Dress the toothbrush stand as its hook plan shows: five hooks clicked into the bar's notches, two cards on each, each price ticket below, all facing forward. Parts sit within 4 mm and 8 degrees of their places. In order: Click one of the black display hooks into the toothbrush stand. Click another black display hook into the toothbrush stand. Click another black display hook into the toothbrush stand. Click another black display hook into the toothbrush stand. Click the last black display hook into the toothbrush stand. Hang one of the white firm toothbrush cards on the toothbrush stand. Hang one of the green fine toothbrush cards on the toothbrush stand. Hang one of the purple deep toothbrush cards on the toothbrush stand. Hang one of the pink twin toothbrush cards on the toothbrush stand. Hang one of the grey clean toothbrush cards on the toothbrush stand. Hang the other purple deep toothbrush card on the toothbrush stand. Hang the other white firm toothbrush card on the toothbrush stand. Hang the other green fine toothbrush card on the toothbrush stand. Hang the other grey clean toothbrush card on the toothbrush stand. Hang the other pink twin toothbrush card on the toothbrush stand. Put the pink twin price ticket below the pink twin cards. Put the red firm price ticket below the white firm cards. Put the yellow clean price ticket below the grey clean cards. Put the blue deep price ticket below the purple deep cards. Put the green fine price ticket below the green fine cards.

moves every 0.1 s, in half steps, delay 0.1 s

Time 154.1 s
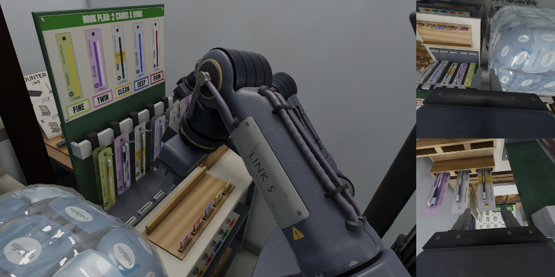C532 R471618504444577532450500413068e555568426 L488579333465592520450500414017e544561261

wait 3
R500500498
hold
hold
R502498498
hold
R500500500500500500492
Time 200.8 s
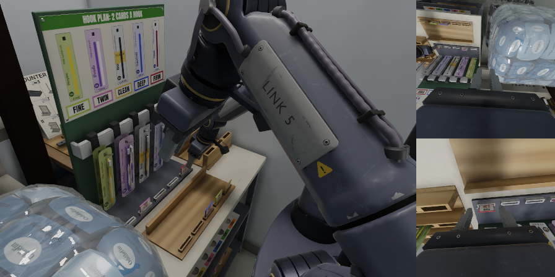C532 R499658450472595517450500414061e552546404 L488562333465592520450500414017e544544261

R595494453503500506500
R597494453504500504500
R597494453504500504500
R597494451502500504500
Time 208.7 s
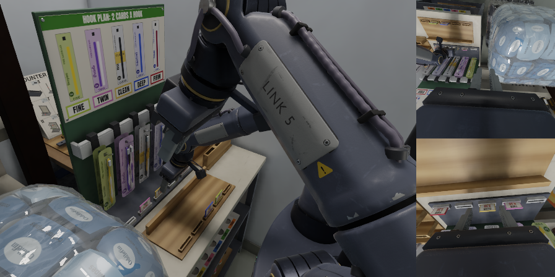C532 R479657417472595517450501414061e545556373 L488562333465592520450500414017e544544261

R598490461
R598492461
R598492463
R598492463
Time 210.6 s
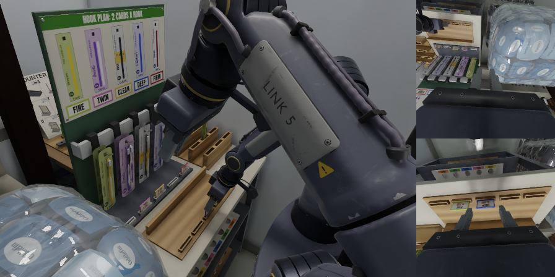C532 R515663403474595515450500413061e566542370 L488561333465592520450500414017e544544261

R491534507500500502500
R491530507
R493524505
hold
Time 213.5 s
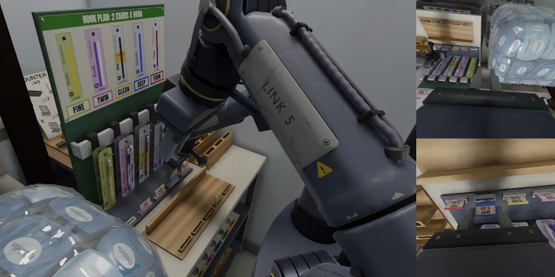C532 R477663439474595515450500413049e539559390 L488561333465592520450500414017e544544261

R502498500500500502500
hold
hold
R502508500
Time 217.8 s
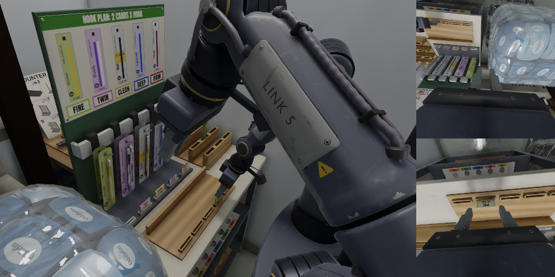C532 R524662419473595515450500413061e568537389 L488561333465592520450500414017e544544261

R496522504
R491532505
R491536505
R491532505
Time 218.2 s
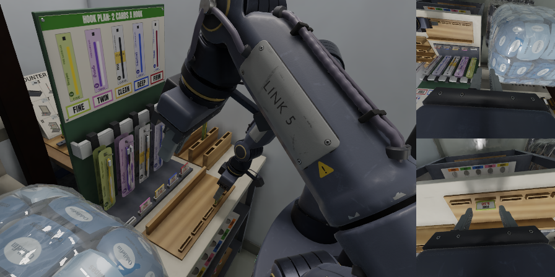C532 R522666419474595515450500413061e563539393 L488561333465592520450500414017e544544261

R494524503
R498512502
hold
hold
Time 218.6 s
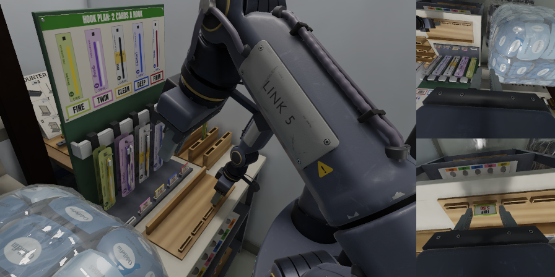C532 R521672420474595515450500413061e558542398 L488561333465592520450500414017e544544261

hold
R502500500500500500481
hold
hold
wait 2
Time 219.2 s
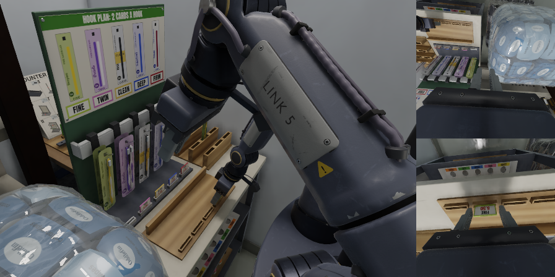C532 R521672420474595515450500413056e558542398 L488561333465592520450500414017e544544261

hold
hold
hold
R502488500500500500504
R502472500
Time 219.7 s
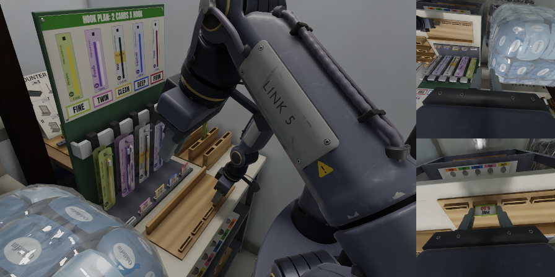C532 R521672420474595515450500413049e558542398 L488561333465592520450500414017e544544261

R496448498
R485426492e549480406
R460430480e534496395
R429456465e497520405
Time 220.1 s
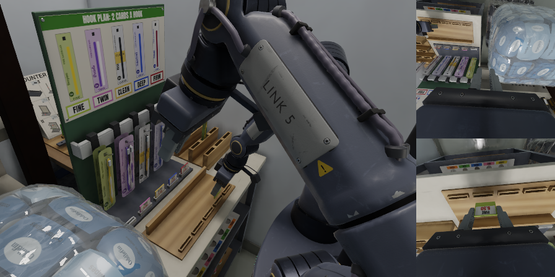C532 R518660419473595515450500413049e565538387 L488561333465592520450500414017e544544261

R408482459e468538420
R398494454
R400498452
R400496452
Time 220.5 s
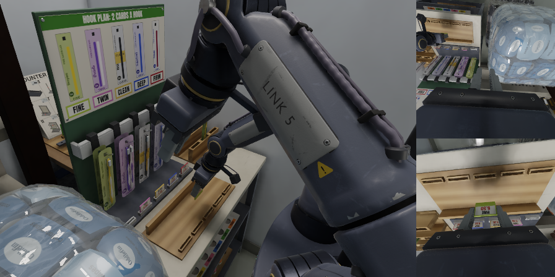C532 R499656410474595516450501413049e561545369 L488561333465592520450500414017e544544261

R400496452
R400496452
R400498452
R400496454e456560478
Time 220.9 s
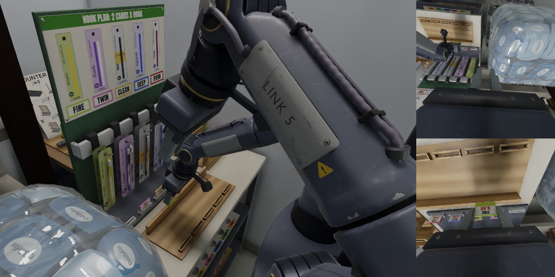C532 R478656400474595516450501413049e553555361 L488561333465592520450500414017e544544261

R400496454e453564483
R398496452
R407506461
R422526474
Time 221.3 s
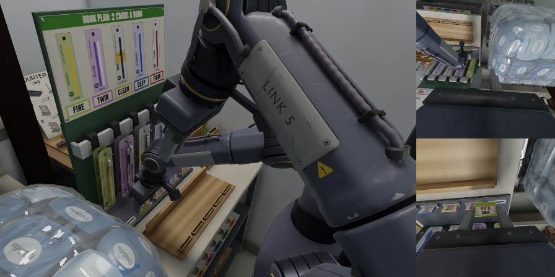C532 R457655389474595516450501413049e543568358 L488561333465592520450500414017e544544261

R445538489
R470538499
R487526505
R498514504
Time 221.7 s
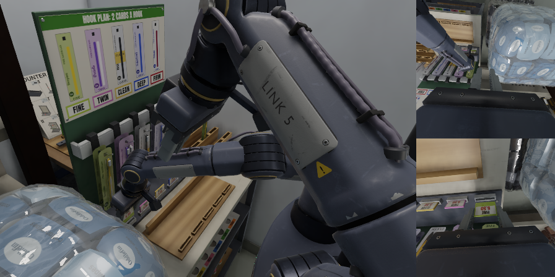C532 R447663387474595515450500413049e534580360 L488561333465592520450500414017e544544261

hold
hold
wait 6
R504506500
R504514500502500502500
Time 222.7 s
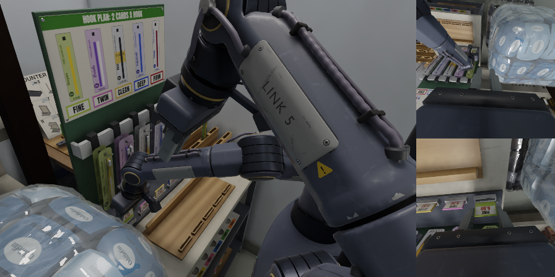C532 R447664387474595515450500413049e534581361 L488561333465592520450500414017e544544261

R502522500
R502522500
R502522502
R502518502
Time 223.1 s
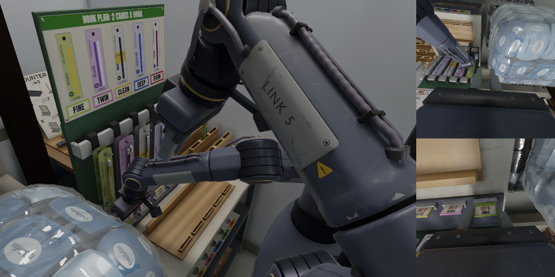C532 R447669387473595516450501413049e533583360 L488561333465592520450500414017e544544261

R502510500
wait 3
R502498500500500500515
R502498500500500500512
hold
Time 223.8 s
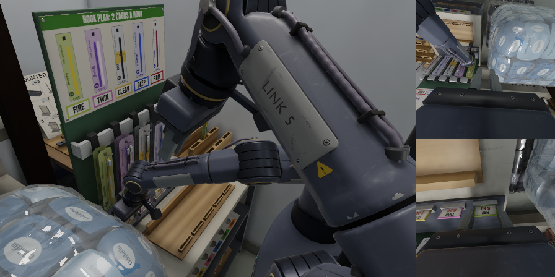C532 R447671387473595516450500413049e533584360 L488562333465592520450500414017e544544261

hold
hold
hold
R504496500
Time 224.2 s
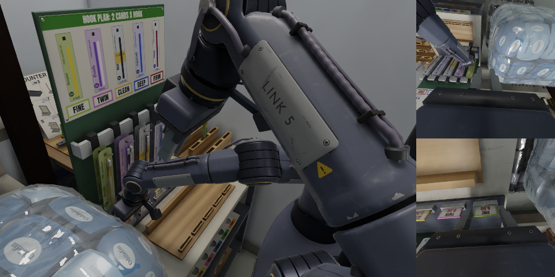C532 R447671387473595516450501413061e533584360 L488561333465592520450500414017e544544261

R508480499
R511466495
R508472497
Re500482518
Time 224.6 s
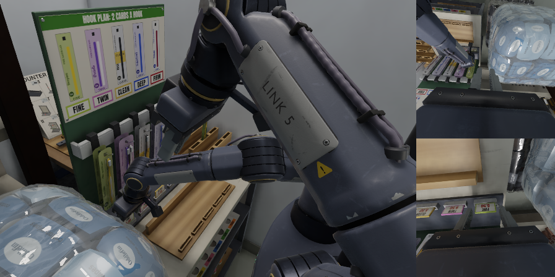C532 R448667386473595516450500413061e534582360 L488561333465592520450500414017e544544261

Re495478532
R502496500500500500519e497476534
R513472495e510462523
R529438493
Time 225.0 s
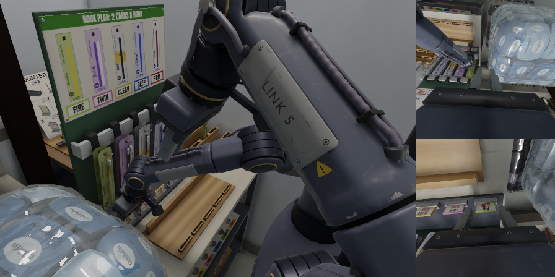C532 R448666387473595516450501413061e534577364 L488562333465592520450500414017e544544261

R553416493
R574420499500500502500
R588426505
R594428507
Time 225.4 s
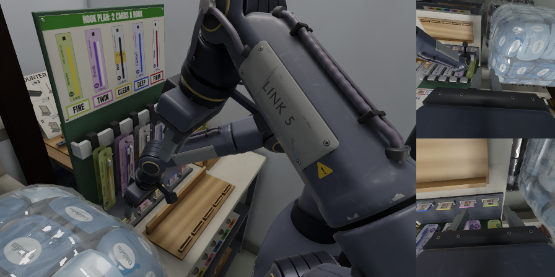C532 R460651386472595516450500413080e543563364 L488562333465592520450500414017e544544261

R594432507502502500500
R592434507
R596430507502500500500
R594432507
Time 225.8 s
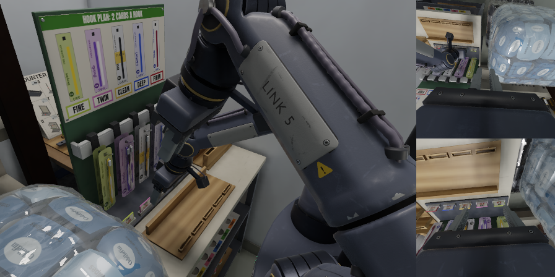C532 R479636387471594517450500414080e562547364 L488562333465592520450500414017e544544261

R595436513
R596446526502502502500e601460516
R596462544e596466526
R593478559502500502500e585472538
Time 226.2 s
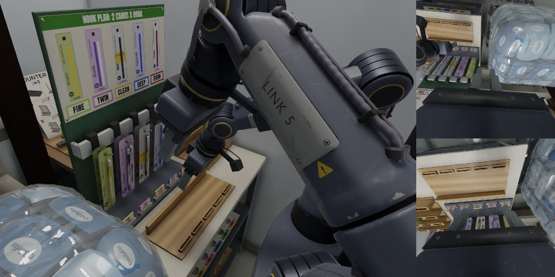C532 R498624391469594517450500413080e583536368 L488562333465592520450500414017e544544261

R581494570
R575504574502500502500
R560508564
R542506544
